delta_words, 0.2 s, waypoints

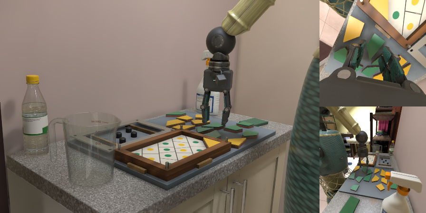R 181 255 976, 0 100 -2, -93 0 36, 46. Camera 339, 1 23 97, 100 -3 0

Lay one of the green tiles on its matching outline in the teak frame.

R right 10 down 1 away 49 cw 8
